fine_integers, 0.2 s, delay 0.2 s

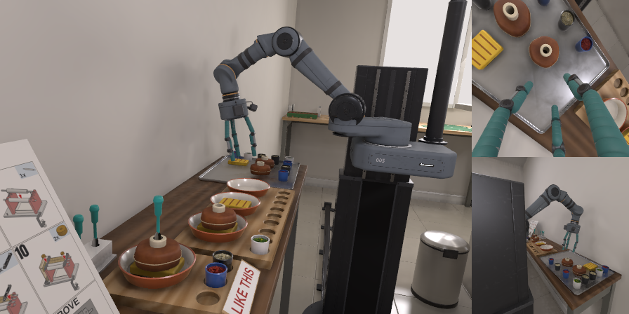R 82 -485 84, 0 24 -97, -2 97 24, 78. Base. Camera 1304 -192 359, -94 -24 -22, -26 96 5
8197,-48509,8419,276,-31162,-3810,7765,0,0,0

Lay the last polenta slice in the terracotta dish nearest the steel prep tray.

-1419,-50833,8548,275,-31222,-3455,7765,4,-2,0
